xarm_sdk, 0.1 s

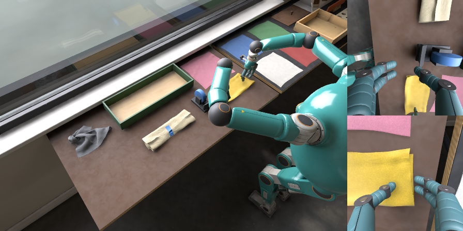R 575 -126 22, 0 3 -100, 5 -100 -3, 38, tips 0 -28 146, 12 27 147, -12 27 147. L 500 228 139, -1 -1 -100, 100 0 -1, 37, tips 0 27 145, 12 -26 146, -12 -26 146. Base. Camera -14 943 1119, 48 -37 -80, -63 -77 -2
right.set_servo_cartesian([575.5, -125.8, 22.3, -178.3, 0.1, 2.8])
right.set_gripper_position(259)
right.move_thumb(0.0, -28.3, 145.8)
right.move_index(11.5, 27.2, 146.7)
right.move_middle(-11.5, 27.3, 146.8)
left.set_servo_cartesian([499.8, 227.7, 138.7, -179.6, 0.6, 90.0])
left.set_gripper_position(247)
left.move_thumb(0.0, 27.5, 145.3)
left.move_index(11.5, -26.4, 146.3)
left.move_middle(-11.5, -26.3, 146.4)
base.move(0.0, 0.0, 0.0)

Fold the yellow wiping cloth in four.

right.set_servo_cartesian([575.5, -125.8, 20.8, -178.3, 0.1, 2.7])
right.set_gripper_position(255)
right.move_thumb(0.0, -28.2, 145.4)
right.move_index(11.5, 27.3, 146.5)
right.move_middle(-11.5, 27.6, 146.4)
left.set_servo_cartesian([499.9, 227.5, 138.8, -179.6, 0.6, 90.0])
left.set_gripper_position(249)
left.move_thumb(0.0, 28.0, 145.3)
left.move_index(11.5, -26.3, 146.3)
left.move_middle(-11.5, -26.5, 146.4)
base.move(-0.1, 0.1, 0.0)
